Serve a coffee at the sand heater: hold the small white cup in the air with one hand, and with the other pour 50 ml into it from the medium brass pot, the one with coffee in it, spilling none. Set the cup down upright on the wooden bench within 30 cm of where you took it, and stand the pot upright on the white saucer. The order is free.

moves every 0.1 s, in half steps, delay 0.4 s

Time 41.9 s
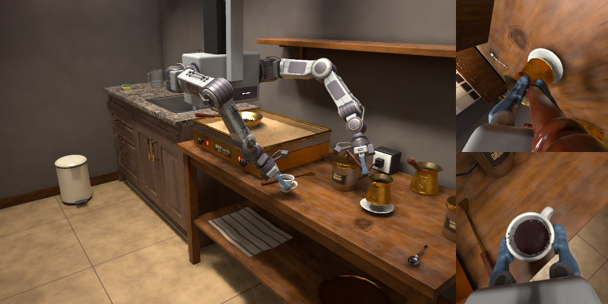C520 R557653570571571504505501400063e492560554 L625636551507579439541553574007e598552625

R500504500
hold
hold
hold
hold
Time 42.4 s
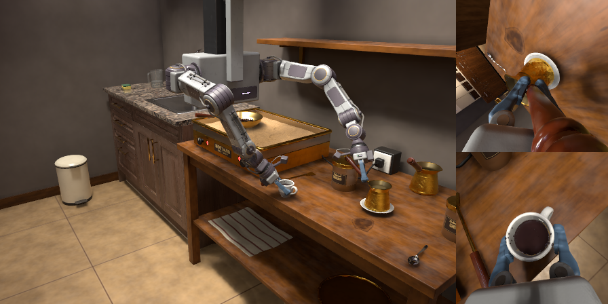C520 R557658570571571504505500400063e493565555 L625641551506578437541555573007e598557625

hold
hold
hold
hold
L500498500
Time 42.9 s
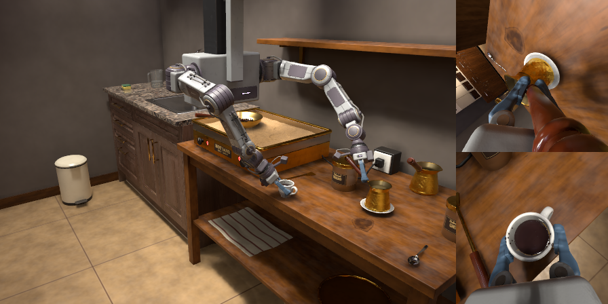C520 R557658570571570504505500400063e493565555 L625641551507578437541555573007e598558625

hold
hold
hold
R501500498500500500510 L501500498500500500534
hold
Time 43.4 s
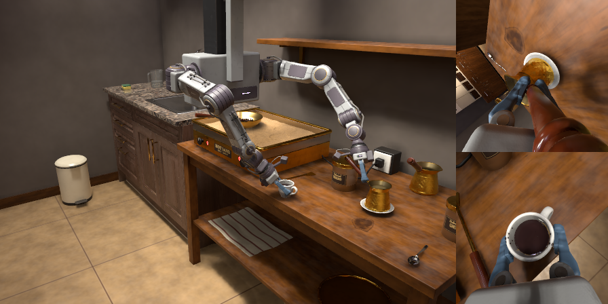C520 R557658570571570504505500400063e493565555 L625641551507578437541555573007e598558625

hold
R500500500
hold
hold
hold
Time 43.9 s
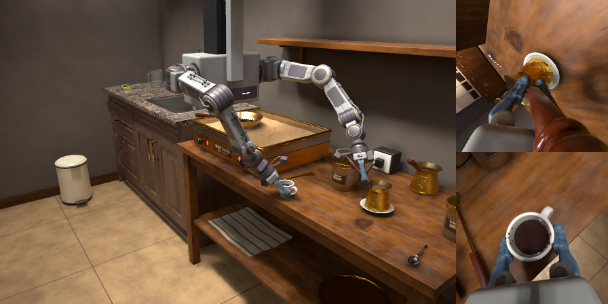C520 R557658570571570504506500400065e493565555 L625641551507578438541555573009e598557625

hold
hold
R496496499 L499496502
R490490499 L498490506499500502507
R480478499 L499476512
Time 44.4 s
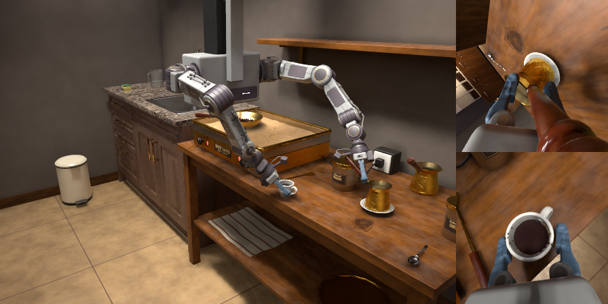C520 R557658570571570504505500400072e493565555 L625641551506578437541555573041e598558625

R469468498 L499460520499500502516
R455454496 L499440529
R445442498 L497422536502500501519
R439428496 L496410545
R438420498 L493402548502500501509
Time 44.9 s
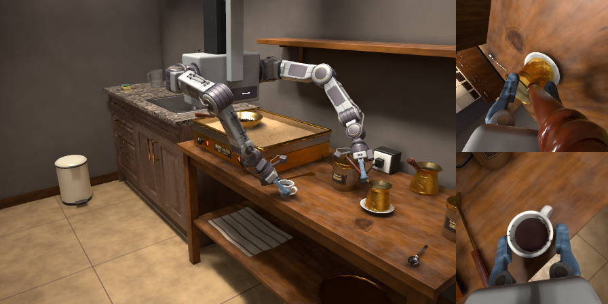C520 R556657570571571504506500400072e492564554 L625640552506578437540556573041e599556625

R445424498 L493400548
R453436498 L493402548
R469456498 L496416540
R484474500 L498436531
L499462518
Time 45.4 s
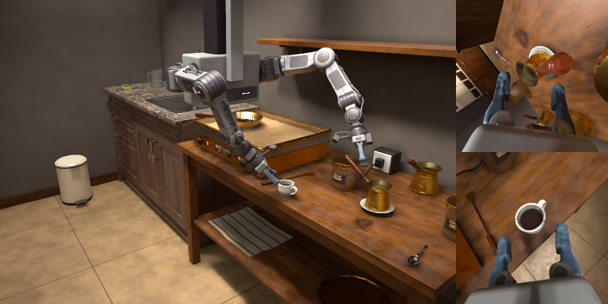C520 R545645569571571503505500400072e485551549 L625625559506578437540555573070e602540633

L500480508
hold
hold
hold
hold
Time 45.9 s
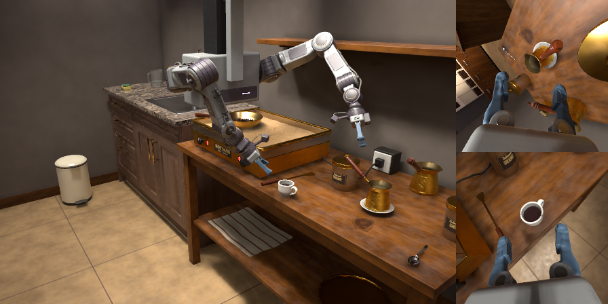C520 R539636569571571504505500400072e480542547 L624609566506578438540555573072e601526643

hold
hold
hold
hold
hold
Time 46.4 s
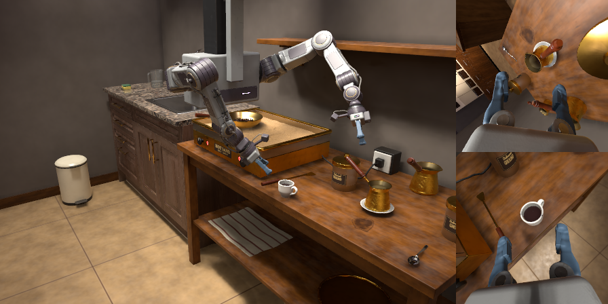C520 R539636569571571504505500400072e480542547 L624608567506578438540555573072e601526644

hold
hold
hold
hold
hold
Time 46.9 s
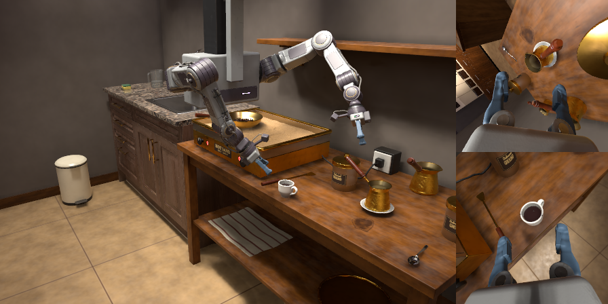C520 R539636569571571504505500400072e480542547 L624608567506578438540555573072e601526644

hold
hold
hold
hold
hold
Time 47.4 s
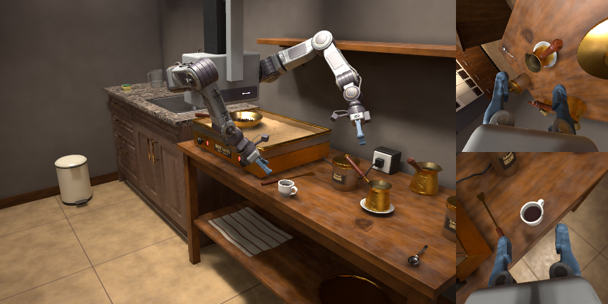C520 R539636569571571504505500400072e480542547 L624608567506578438540555573072e601526644

hold
hold
hold
hold
hold
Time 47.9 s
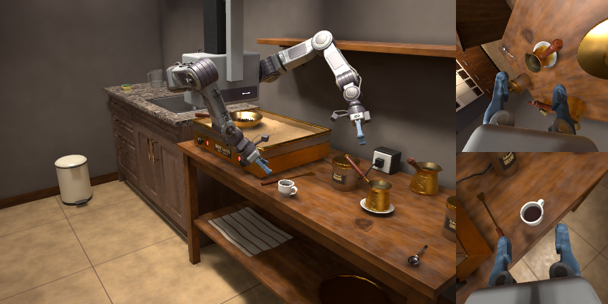C520 R539636569571571504505500400072e480542547 L624608567506578438540555573072e601526644

done
